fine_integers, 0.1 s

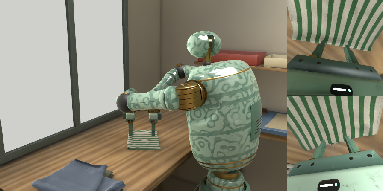R 449 -57 48, 0 0 -100, 51 -86 0, 62. L 560 7 50, -1 0 -100, -51 86 1, 60. Base. Camera -390 1366 685, 52 -82 -25, -84 -53 -1
44883,-5736,4796,-30260,-8280,-17,6160,55997,717,4961,8285,-30247,-69,6040,0,0,0

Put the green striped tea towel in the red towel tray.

44932,-5739,2541,-30261,-8281,-24,6159,55996,801,2598,8294,-30244,-70,6040,-3,-2,0
